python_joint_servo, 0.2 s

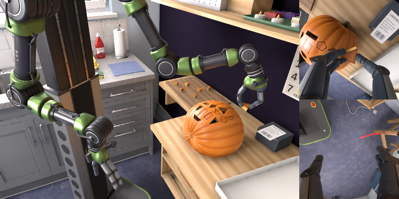R joints -7 -31 117 5 -107 16, 258 -204 67, 30 -6 -95, 94 -14 31, 126, tips 0 -75 146, 12 74 147, -12 74 147. L joints 15 23 88 9 -80 165, 616 357 233, -14 0 -99, 99 -1 -14, 21, tips 0 23 145, 12 -17 146, -12 -13 148. Torso joints 815. Base. Camera 728 -599 778, -48 71 -52, 84 55 -1
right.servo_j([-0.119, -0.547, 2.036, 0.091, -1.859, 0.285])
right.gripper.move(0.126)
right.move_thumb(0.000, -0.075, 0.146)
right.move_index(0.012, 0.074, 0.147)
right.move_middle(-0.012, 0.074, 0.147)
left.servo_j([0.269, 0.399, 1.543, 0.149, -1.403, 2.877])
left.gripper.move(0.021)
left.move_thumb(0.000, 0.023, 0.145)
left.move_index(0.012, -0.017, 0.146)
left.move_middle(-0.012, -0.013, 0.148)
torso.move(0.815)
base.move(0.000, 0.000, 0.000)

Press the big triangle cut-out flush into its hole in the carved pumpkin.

right.servo_j([-0.120, -0.545, 2.035, 0.092, -1.860, 0.285])
left.servo_j([0.211, 0.324, 1.693, 0.119, -1.553, 2.911])
left.gripper.move(0.006)
left.move_thumb(0.000, 0.014, 0.143)
left.move_index(0.012, -0.011, 0.144)
left.move_middle(-0.012, -0.003, 0.145)
